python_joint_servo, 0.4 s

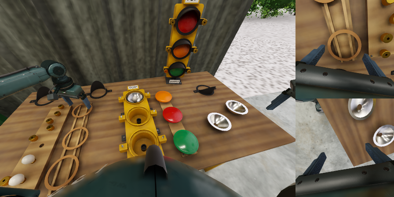R joints 145 95 -126 116 -85 109 -70, 321 -448 1026, 0 0 -100, 100 5 0, 110. L joints 80 69 -84 95 87 -88 17, 457 394 908, 0 -1 -100, 16 99 -1, 105. Torso joints 375. Base. Head 3 44. Camera 111 4 1307, 72 4 -69, 5 -100 0
right.servo_j([2.537, 1.661, -2.199, 2.017, -1.488, 1.907, -1.225])
right.gripper.move(0.110)
left.servo_j([1.404, 1.197, -1.463, 1.656, 1.518, -1.528, 0.292])
left.gripper.move(0.105)
torso.move(0.375)
base.move(0.000, 0.000, 0.000)
head.move(0.053, 0.767)

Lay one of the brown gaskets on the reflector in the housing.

left.servo_j([1.385, 1.204, -1.470, 1.678, 1.497, -1.503, 0.309])
left.gripper.move(0.110)
head.move(0.053, 0.765)
